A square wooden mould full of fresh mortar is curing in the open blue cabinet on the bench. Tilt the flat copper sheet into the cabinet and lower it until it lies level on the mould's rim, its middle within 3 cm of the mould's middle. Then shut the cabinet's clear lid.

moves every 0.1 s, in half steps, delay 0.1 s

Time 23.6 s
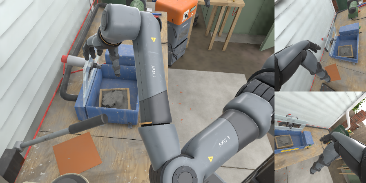C548 R561597459500600499436501577096t517487622i529606624m506607625r482607621e657572474 L478612380499600500564501423096t517513622i529394624m506393625r482393621e522615291

hold
R500504500 L500504500
R500512500e500512500 L500512500e500512500
R500524500e500526500 L500524500e500526500
R500536500e500536500 L500536500e500536500
R500544500e501540502 L500544500e502542499
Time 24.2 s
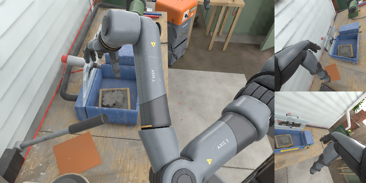C548 R561602459500600499436501577096t517487622i529606624m506607625r482607621e657577474 L478618380499600500564501423096t517513622i529394624m506393625r482393621e522620291

R500548500e501542502 L500548500e502544499
R500542500e500540500 L500542500e502542499
R502538499e500540500 L502538499e500540500
R502538499e500540500 L502538499e500538500
R500540500e500540500 L501540502e500540500
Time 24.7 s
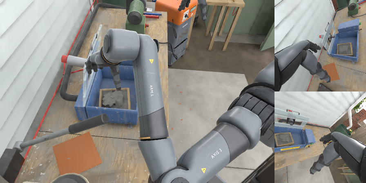C548 R561614459500600499436501577096t517487622i529606624m506607625r482607621e657588475 L478629380500600500564501423096t517513622i529394624m506393625r482393621e523632291

R500542500e500540500 L500542500e500542500
R500538500e500538500 L500538500e500538500
R501536502e500538500 L500538500e500538500
R501536502e500538500 L500536500e500536500
R500536500e500536500 L502534499e500536500
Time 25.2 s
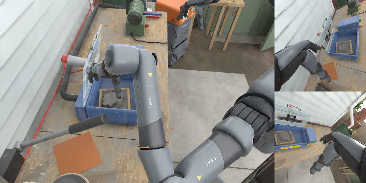C548 R561625459500600499436501577096t517487622i529606624m506607625r482607621e657599475 L478641380500600500564501423096t517513622i529394624m506393625r482393621e523642291

R500536500e500536500 L502534499e500536500
R502536499e500536500 L500536500e500538500
R500534500e500536500 L500536500e500536500
R500534500e499536498 L500536500e500536500
R500534500e499538498 L500534500e498536501
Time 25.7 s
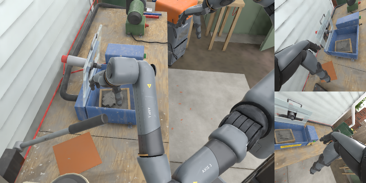C548 R561635459500600499436501577096t517487622i529606624m506607625r482607621e657609475 L478651380500600500564501423096t517513622i529394624m506393625r482393621e523653291

R500530500e499536498 L500528500e497534502
R502520499e499526498 L500518500e497522502
hold
hold
L502500499
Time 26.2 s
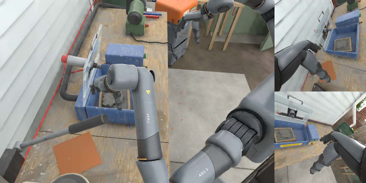C548 R561639459500600499436501577096t517487622i529606624m506607625r482607621e657614474 L478654380500600500564501423096t517513622i529394624m506393625r482393621e522657291

R500502500
hold
R501502502 L497504502t500497501i500503501m500503500r500503500
R508502507 L487512505502498499500t500492502i499508501m500509500r501509500
R521500516 L472522511504496500500t500489501i499511501m500512500r501512500
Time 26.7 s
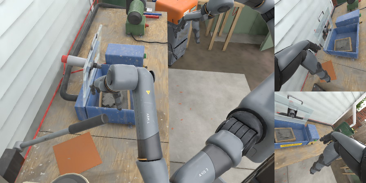C548 R562639459500600499436501577096t517487622i529606624m506607625r482607621e657614474 L478655380500600501564501423096t517511622i529396624m506395625r482395621e522657291

R535500528 L451536519506494499500t500489501i499512500m500512500r501512500
R544500537 L433552524506492499500t500488500i499511500m500512500r501512500
R550502543 L417570524507488500500t500489500i499511500m500512500r501512500
R548502539 L407582523508486502500t500497500i500502500m500501500r501506500
R537500527 L403590516506488506500t500485500i499508500m500504500r500505500
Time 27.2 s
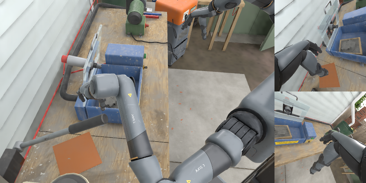C548 R574640469500600499436501577096t517487622i529606624m506607625r482607621e672617475 L458671386500600507571504429063t517493624i527414625m506414625r484415621e520658294

R523498517 L406594510503490510500t500497500i500503500m500503500
R511500507 L410600501500490512500t500497500
L414602494496490514500t500494499i500505499m500504499
L419604487491494517500t500501500i500499500m500501500
L423604478489498520500i500499500
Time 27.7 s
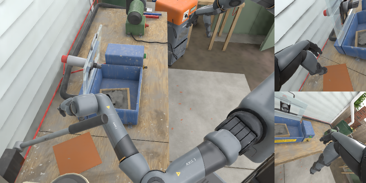C548 R577639472500600499436501577096t517487622i529606623m506607625r482607621e676618474 L433698385490599503575510435050t517485624i527420624m506418624r484417621e517666302

R500500500 L427604468485500522500
L429604460482504524500
L433598451478510526500
L436594445475514528500
L442584439470518529500
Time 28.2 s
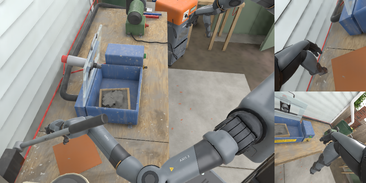C548 R577639472500600499436501577096t517487622i529606624m506607625r482607621e675618474 L415722374471595489570513430055t517489624i527418625m506417625r484417621e517674308

L448578438468522528500
L459572448472520523500
L473568460480516518500
L484562477488512511500
L493552488494506506500
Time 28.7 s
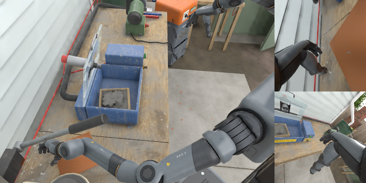C548 R576639472500600499436501577096t517487622i529606623m506607625r482607621e675618474 L402744360449582474554507416055t517489624i527417625m506417625r484417621e517681316

L498536497497502502500
L501524497
L500510500
hold
hold
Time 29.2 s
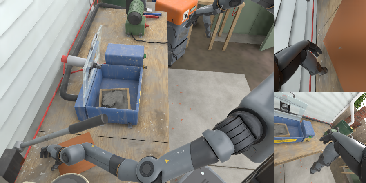C548 R577639472500600499436501577096t517487622i529606624m506607625r482607621e675618474 L402750359448581473553506416055t517489624i527418625m506417625r484417621e517684320

hold
L502504499
L502508499
L502514499
L502516499
L503514501
L502508499
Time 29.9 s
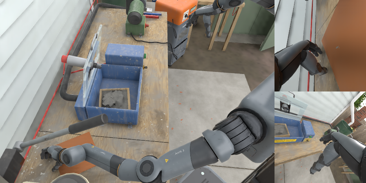C548 R577639472500600499436501577096t517487622i529606624m506607625r482607621e675618474 L402753359448581473553506416055t517489624i527418625m506417625r484417621e518685321

L508504502
L516506507
L526506513500502500500
L537506520500508500500
L548506528499514498500
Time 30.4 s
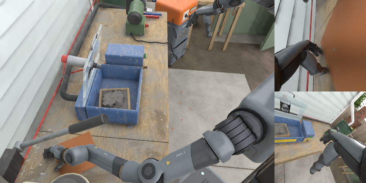C548 R577639472500600499436501577096t517487622i529606624m506607625r482607621e675618475 L405753361447581474553507415055t517489624i527417625m506417625r484417621e519687318

L561506534499518498500
L569506536499520498500i500499500
L575506538499522498500
L577508534499522498500
L580508530499524498500
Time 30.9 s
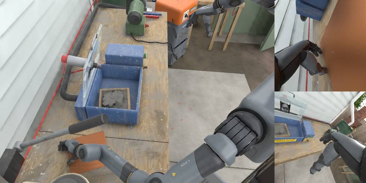C548 R577639472500600499436501577096t517487622i529606623m506607625r482607621e675618475 L423753371443580484537507407056t517489624i527417625m506417625r484417621e526688304

L580506528499524498500
L583506524498524497500
L583506519498522497500
L583506517499522498500i500501501
L585508516499522498500
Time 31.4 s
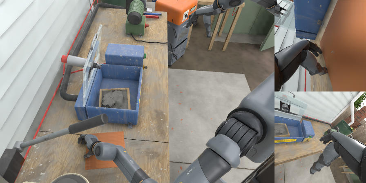C548 R577639472500600499436501577096t517487622i529606623m506607625r482607621e675618475 L444753378441580496517507402056t517489624i527416625m506417625r484417621e532686293

L584508514499520498500i500501500
L583508508499516498500
L584508502498510497500
L588506500
L587506499
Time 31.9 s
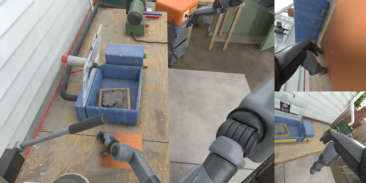C548 R577639472500600499436501577096t517487622i529606623m506607625r482607621e675618475 L464753382441581504503508400056t517489624i527417625m506417625r484417621e539685286

L585506495t500501499
L587506494
L585506495
L584506498
L583506496
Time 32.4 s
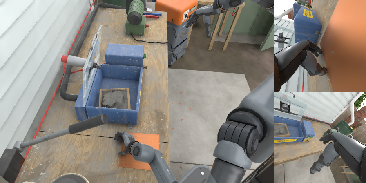C548 R577639472500600499436501577096t517487622i529606623m506607625r482607621e675618475 L489753381441581504503507400056t516490623i527417625m506417625r484417621e558692279

L583506496
L570506497t501500501
L549506497i500499500
L529506497
hold
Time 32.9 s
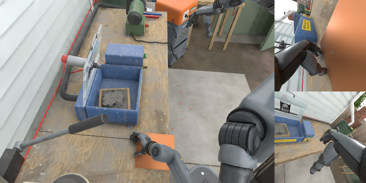C548 R577639472500600499436501577096t517487622i529606623m506607625r482607621e675618475 L506754381441581504503507400056t516490624i527417625m506417625r484417621e570694277

hold
hold
hold
R500496500 L502500499
R500484500e500480500 L502488499t501499500e501484502
R498466501e500462500 L502470499e503466501
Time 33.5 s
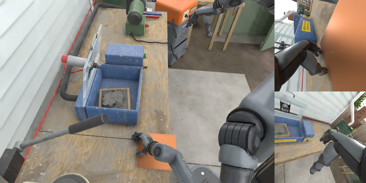C548 R577639472500600499436501577096t517487622i529606623m506607625r482607621e675616474 L507753381442581504503507400057t517490624i527417625m506417625r484417621e570693277

R500452500e500454500 L500454500t500499500e500454500
R502446499e497454499 L502446499t499500500i500501500e496452498
R502450499e497456499 L500450500e496454498
R500458500e500458500 L500458500e497458499
R498462501e500460500 L498460501e500460500
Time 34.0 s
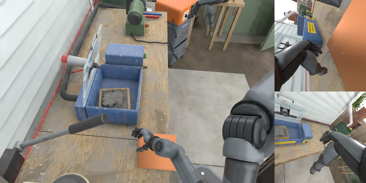C548 R577627472500600499436501577096t517487622i529606624m506607625r482607621e675606474 L507742381442581504503506400056t517489624i527417625m506417625r484417621e570683276

R500460500e500460500 L500458500e500460500
R500464500e500462500 L500464500e501462502
R502476499e503466501 L500476500e505468504
R500492500e503482501 Le505484504
hold
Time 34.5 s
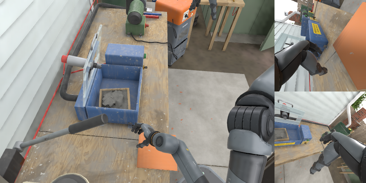C548 R577617472500600499436501577096t517487622i529606623m506607625r482607621e675595474 L507732381442581504503507400056t517489624i527417625m506417625r484417621e570672277

hold
R500498500
hold
L503498498498502501500t500497500i500504500m500504500r500504500
L509500499493506504500t500496500i500505500m500505500r500505500
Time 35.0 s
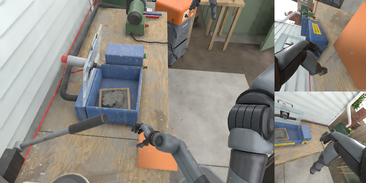C548 R577617472500600499436501577096t517487622i529606623m506607625r482607621e675595474 L507732381442581504503506400056t517489624i527417625m506417625r484417621e570672277

L520504498486512508500t500492500i499508500m500508500r501508500
L537506493475520512500t500489500i499507500m500510500r501507500
L559510487464528514500t500494499i500503499m500502499r501506500
L577514486459532517500t500501500i500501500m500501500r500502500
L588516484455536519500t500498500i500504500m500503500r500504500
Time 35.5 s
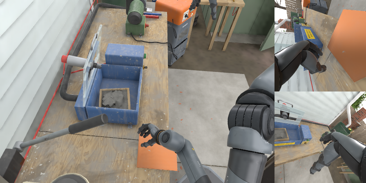C548 R577617472500600499436501577096t517487622i529606623m506607625r482607621e676595474 L515733379435576498488487402036t517479624i526426624m506427625r485426621e566668275

L591516482454538520500t501492499i500504500m500503500
L590516481454536520500t500499500i500500501m500501500r500501500
L590516481455536519500t500498500i500501500m500501500r500501500
L593518481454536517500t501489498i499507499m500504499
L589520482454536517500t499500500i500502500m500500501
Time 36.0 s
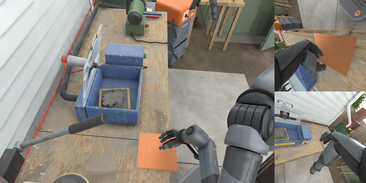C548 R577617472500600499436501577096t517487622i529606623m506607625r482607621e675595474 L542738374419559493462440430032t517477624i526428625m506429624r485429621e561671279

L585526484454536520500t500501500m500501500
L577534486454536520500
L567542489455536519500i500499500
L551552492457534518500
L534554494462528515500t500501500
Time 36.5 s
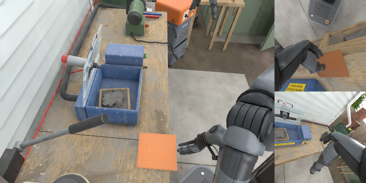C548 R577617472500600499436501577096t517487622i529606623m506607625r482607621e675595474 L563747370409541501460411477029t517476623i526430625m506430624r485430621e567683290

L514548497469522511500
L499538498479516507500
L490526499490508503500
L489514502496502500500
hold
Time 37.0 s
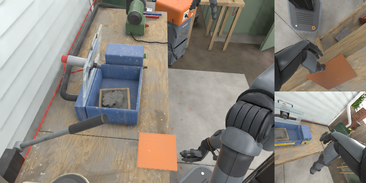C548 R577617472500600499436501577096t517487622i529606623m506607625r482607621e675595474 L564757370406534508466406502030t517477623i526430625m506430624r485430621e567688297

L498500501
hold
hold
L488500500r500502500
L476500502t500496500i500503500m500501500r500504500
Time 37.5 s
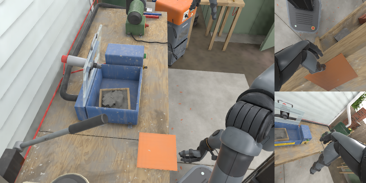C548 R577617472500600499436501577096t517487622i529606623m506607625r482607621e675595474 L563757370406534508466406503030t517477623i526430625m506430624r485430621e567688297

L462500506t500498500m500502500r500502500
L456502507t500497500m500501500r500502500
L460502507t501490497i500506498m500504499
L472502504t500496500i500504500m500504500r500504500
L485500502i500504500m500504500r500505500
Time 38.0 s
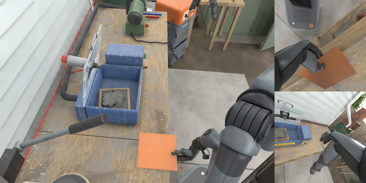C548 R576617472500600499436501577096t517487622i529606623m506607625r482607621e676595474 L553758371406535508466406503017t517468622i525436624m506434624r486434621e562686297

Lt499501502m500504501r500505500
Lt500499501i500504500m500504500r500505500
Lt500497500i500504500m500505500r500505500
Lt500495500i500504500m500505500r500505500
Lt500495500i500504500m500505500r500505500
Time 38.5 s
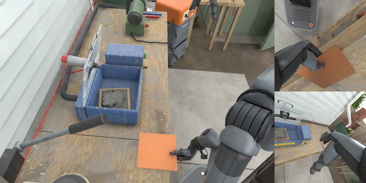C548 R577617472500600499436501577096t517487622i529606623m506607625r482607621e676595474 L552758371406534508466406503011t517467624i525441624m506440624r486442621e562686297

Lt500496500i500504500m500505500r500506500
Lt500495500i500505500m500505500r500501500
Lt500495500i500505500m500505500
L499498498t500495500i500504500m500504500
L497490499t500496499i500502499m500502499r500502499
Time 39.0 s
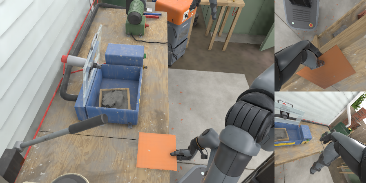C548 R577617472500600499436501577096t517487622i529606623m506607625r482607621e675595474 L552757371406534508466406503000t517462624i524446625m506446625r487444622e562686296

L494480501t501488495i500506497m500503497r500503499
L489466502t502481492i499510495m500506496r500504499
L484452500t503480491i499511495r500503499
L478438501t503481492i499511495m500507497r500503499
L470434504r500503499
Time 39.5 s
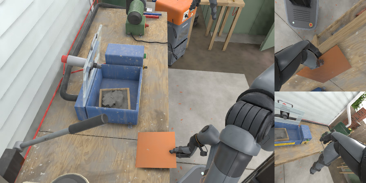C548 R577617472500600499436501577096t517487622i529606623m506607625r482607621e675595474 L549747372407535508465406503000t517460623i524447624m506446624r487445621e559683294

L452438505500496500500
L435444507501494502500i499511496
L415452509501492502500
L400460511501490502500
L391464512498488501500
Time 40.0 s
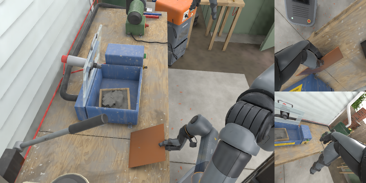C548 R577617472500600499436501577096t517487622i529606623m506607625r482607621e676595474 L529732373406535503465406501000t517461623i524447624m506447624r487447621e550678292

L390466513498488501500
L395460514501488502500
L404450514502488499500
L423434514502486496500
L443418517503482494500
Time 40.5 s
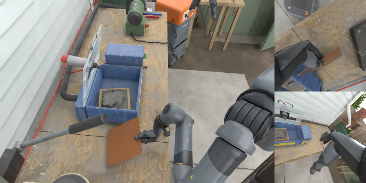C548 R576617472500600499436501577096t517487622i529606623m506607625r482607621e676595474 L502720376407537491463407496000t517461623i524447624m506447624r487447621e541674296

L461400520504480491500
L474388524505480488500
L483390531504480486500
L486398540504480486500e419452565
L489410557505482488500e389398559
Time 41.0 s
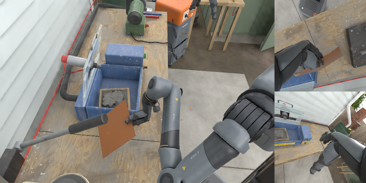C548 R577617472500600499436501577096t517487622i529606623m506607625r482607621e675595474 L496694382415548478454412486000t517461623i524447624m506447624r487447621e534676308

L492422571505484488500e404394569
L497438587505484488500e431416585
L501450603505484488500e454438600
L505454610507486489500e466440602
L507454613507488489500e474430600
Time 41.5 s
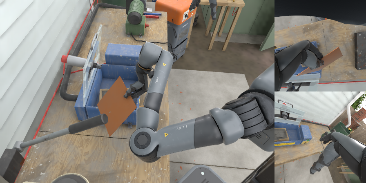C548 R576617472500600499436501577096t517487622i529606623m506607625r482607621e675595474 L495676405425559468447419475000t517461623i524448624m506447624r487447621e511653329

L504456611507488489500e483418595
L502454612507488489500e493410596
L503456609509488488500e504412592
L504456611509488488500e518416591
L504454611507488489500e533438598
